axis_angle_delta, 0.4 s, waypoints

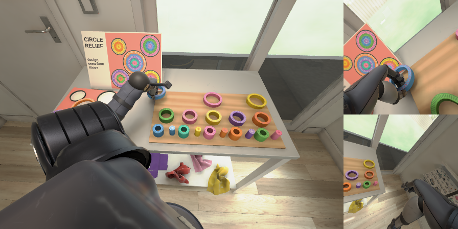R 498 -100 348, 0 0 -100, 100 0 0, 96, tips 15 -12 123, 21 106 124, 4 106 125, -13 107 122, -28 104 102. L 388 524 73, 6 5 -100, -73 -68 -8, 7, tips 14 -35 124, 24 -56 126, 6 -58 125, -10 -43 56, -22 -42 50. Base. Head 49 52. Camera 99 57 609, 40 47 -79, 75 -66 0

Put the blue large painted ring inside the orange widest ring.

right position: 0.0 0.0 0.0
left position: -13.4 8.4 0.0; rotation: 0.02 0.02 1.00 21.2; gripper: 0.0; thumb: 0.2 -1.8 -0.7; index: -0.2 1.0 -0.4; middle: -0.1 0.8 -0.4; ring: 0.0 0.0 0.0; little: 0.0 0.0 0.0
base: 0.0 0.0 0.0
